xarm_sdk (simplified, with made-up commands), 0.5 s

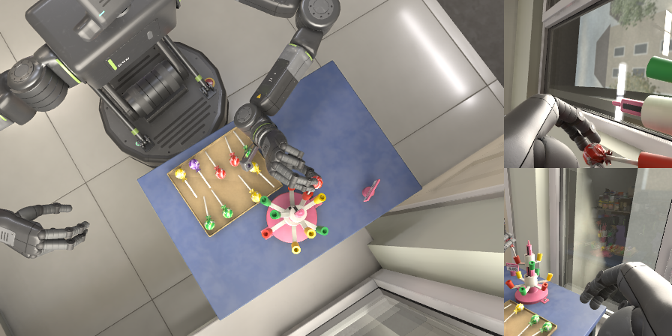R 401 -329 1063, 22 63 -74, 93 8 35, 47, tips 15 16 124, 23 77 126, 7 78 125, -10 40 66, -21 39 60. L 658 80 1023, 94 33 14, -9 60 -80, 20, tips 15 -28 124, 24 -63 126, 6 -64 125, -10 -43 56, -22 -42 51. Camera 667 -87 1899, -13 10 -99, 67 74 -1
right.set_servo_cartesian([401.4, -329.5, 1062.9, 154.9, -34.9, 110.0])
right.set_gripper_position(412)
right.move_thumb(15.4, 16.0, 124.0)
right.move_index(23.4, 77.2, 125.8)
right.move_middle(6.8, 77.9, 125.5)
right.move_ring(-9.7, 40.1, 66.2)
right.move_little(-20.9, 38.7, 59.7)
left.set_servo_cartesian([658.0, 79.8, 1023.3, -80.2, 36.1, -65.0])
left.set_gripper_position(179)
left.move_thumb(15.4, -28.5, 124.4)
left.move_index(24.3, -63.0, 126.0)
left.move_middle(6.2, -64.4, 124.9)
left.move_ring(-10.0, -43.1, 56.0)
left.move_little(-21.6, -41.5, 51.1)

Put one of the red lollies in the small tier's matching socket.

right.set_servo_cartesian([401.4, -329.6, 1062.9, 154.9, -34.9, 110.1])
right.set_gripper_position(417)
right.move_middle(6.8, 78.1, 125.7)
right.move_little(-20.6, 38.6, 59.7)
left.set_servo_cartesian([659.0, 77.7, 1014.1, -80.2, 36.2, -64.9])
left.set_gripper_position(52)
left.move_thumb(16.5, -46.5, 119.3)
left.move_index(22.4, -52.3, 122.9)
left.move_middle(5.9, -56.5, 121.9)
left.move_ring(-10.2, -43.4, 55.7)
left.move_little(-21.2, -41.5, 51.1)
